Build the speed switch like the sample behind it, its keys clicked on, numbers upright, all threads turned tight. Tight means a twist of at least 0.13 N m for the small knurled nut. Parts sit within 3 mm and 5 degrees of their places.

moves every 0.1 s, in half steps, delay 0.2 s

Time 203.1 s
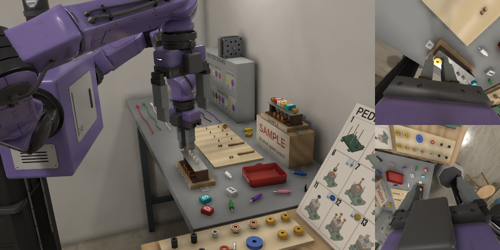C520 R494559432501600500423500436094e432520377 L491619524500600500578500437023e463535598

L500500500500362500500e501508504
L499500502500370500500
L500500500500408500500
L500500500500452500500
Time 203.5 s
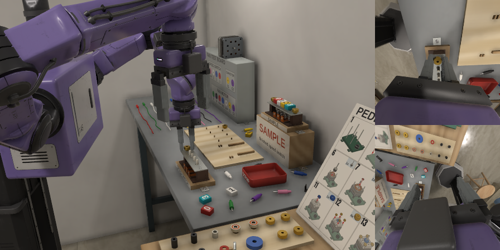C520 R494559432501600500423500436094e432520377 L491619524500600500599500516023e464537598

hold
hold
hold
L500500500500546500486
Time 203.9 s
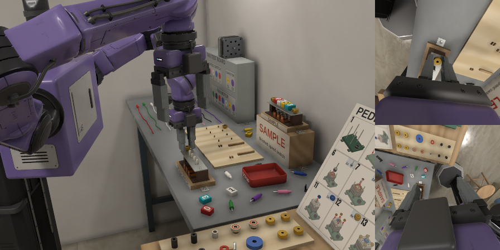C520 R494559432501600500423500436094e432520377 L491619524500600500589500545023e464538598

L500498500500594500500
L500498500500630500500
L500498500500638500500
L499498502500638500500
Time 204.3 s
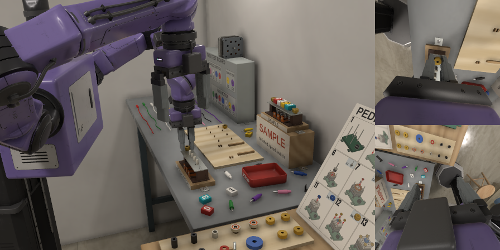C520 R494559432501600500423500436094e432520377 L491619524500600500599500514019e464537598

L499498502500638500500
L500498500500638500500
L500498500500640500500
L500498500500640500500
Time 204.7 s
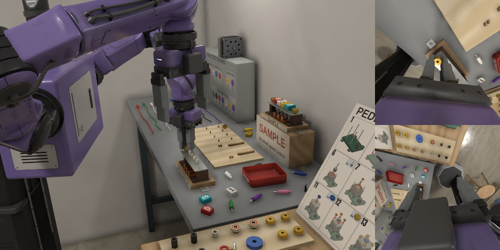C520 R494559432501600500423500436094e432520377 L491619524500600500577500437019e463535598

L500498500500640500500
L500498500500638500500
L500498500501638498500
L500498500501638498500
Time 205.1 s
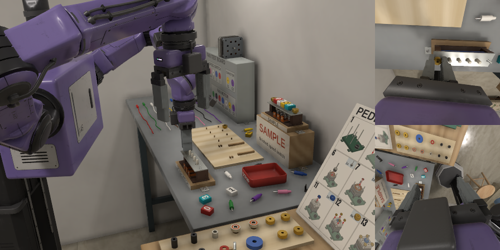C520 R494559432501600500423500436094e432520377 L491619524500600500505500400019e463534597

L500498500501640498500
L500498500500640500500
L500498500500640500500
L500498500500638500500
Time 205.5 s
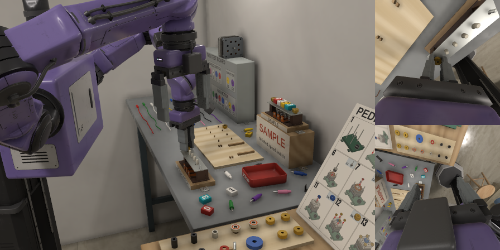C520 R494559432501600500423500436094e432520377 L491619524500600500437500422019e463532596

L500498500501638498500
L500498500501638498500
L500498500501640498500
L500498500500640500500
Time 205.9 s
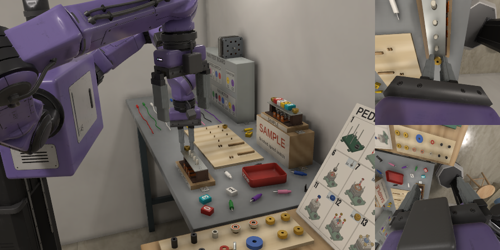C520 R494559432501600500423500436094e432520377 L491620524500600500400500505019e463531596

L498498499500640500500
L498498499500638500500
L498498499500638500500
L498498499500638500500
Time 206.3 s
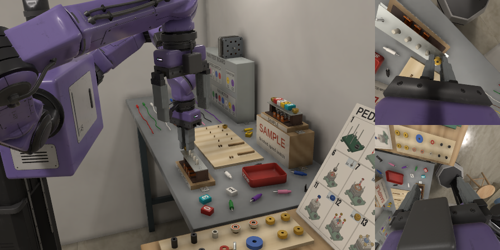C520 R494559432501600500423500436094e432520377 L491620524500600500437500578019e463530595

L498498499500640500500
L498498499501640498500
L498500499501632498500
L498498499500592500500
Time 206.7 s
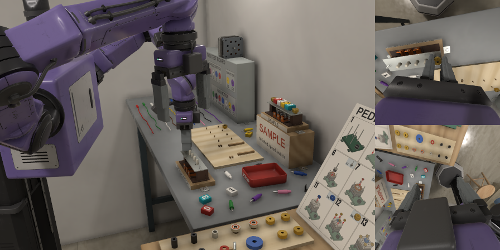C520 R494559432501600500423500436094e432520377 L491620524500600500505500600019e463529595

L498498499500548500500
hold
hold
hold
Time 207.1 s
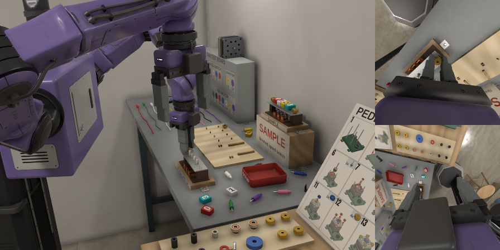C520 R494559432501600500423500436094e432520377 L491620524500600500562500578019e462529594

L500498500500452500510
L500498500500406500504
L500498500500370500500
L499500502500364500500
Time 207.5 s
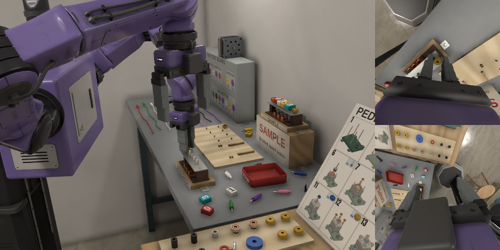C520 R494559432501600500423500436094e432520377 L491619524500600500552500586029e462529594

L499500502500362500500
L499500502500362500500
L500498500500360500500e500500500
L500500500498360499500
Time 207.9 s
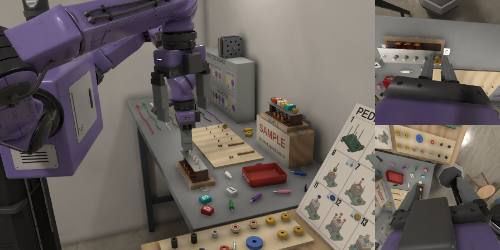C520 R494559432501600500423500436094e432520377 L491619524500600500473500596023e462530595

L501500498498360499500
L500500500498362499500
L498500499499362502500
L498500499499362502500
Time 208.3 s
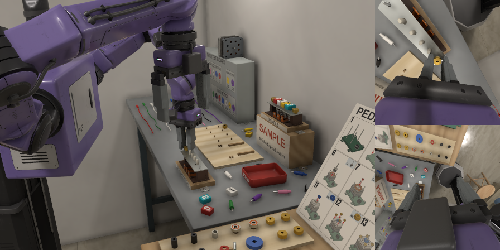C520 R494559432501600500423500436094e432520377 L491619524500600500410500544023e462530595

L500500500500360500500
L500500500500360500500
L500500500500362500500
L500500500500362500500
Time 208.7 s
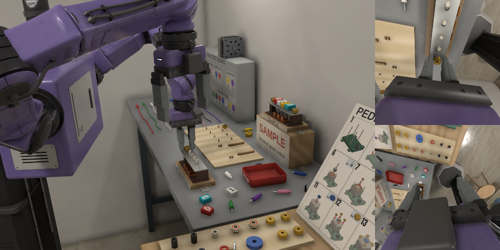C520 R494559432501600500423500436094e432520377 L491619524500600500407500463023e463531596

L500498500500362500500
L500500500500360500500
L500500500500360500500
L500500500500362500500
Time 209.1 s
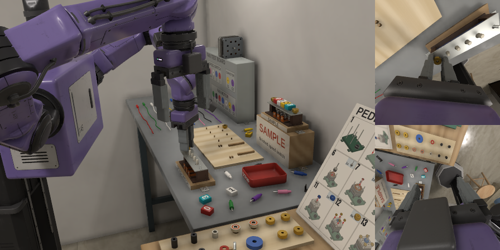C520 R494559432501600500423500436094e432520377 L491619524500600500455500410023e463533596

L500500500500362500500
L500500500500362500500e499502502
L500500500500360500500
L500500500500360500500
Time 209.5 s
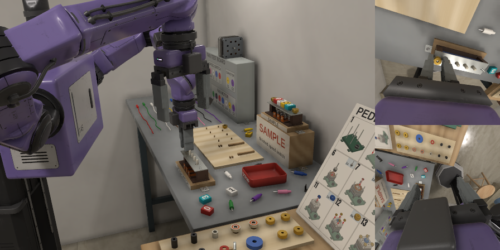C520 R494559432501600500423500436094e432520377 L491619524500600500546500411023e463534597

L498500499500362500500
L499500502499362502500
L499500502500362500500
L500498500500368500500
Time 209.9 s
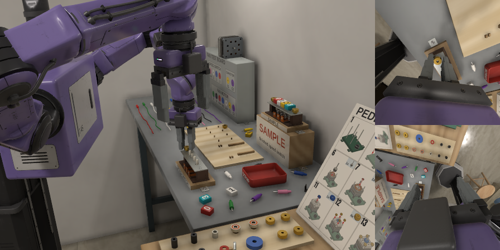C520 R494559432501600500423500436094e432521377 L491619524500600500597500475023e463535598

L500500500500408500500
L500500500500452500500
hold
hold
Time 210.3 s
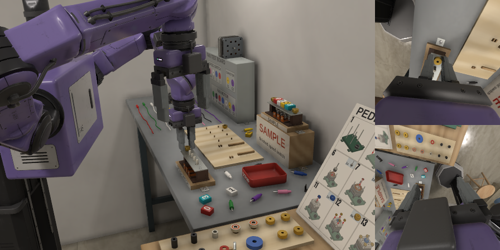C520 R494559432501600500423500436094e432520377 L491619524500600500590500543023e464537598

hold
L500500500500546500486
L500500500500594500500
L500500500500630500500
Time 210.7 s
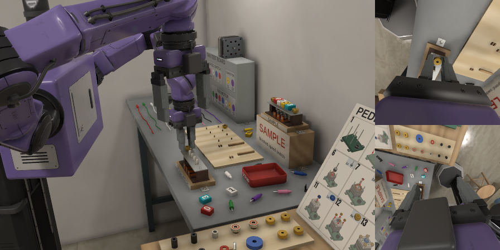C520 R494559432501600500423500436094e432520377 L491619524500600500589500545023e464537598

L500500500500638500500
L500500500500638500500
L498500499500638500500
L498500499500638500500
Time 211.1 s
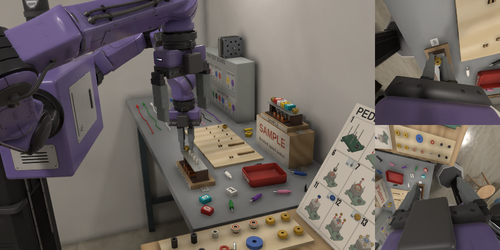C520 R494559432501600500423500436094e432520377 L491619524500600500596500473018e463536598

L498500499500638500500
L498500499500640500500
L498500499500640500500
L498500499500640500500
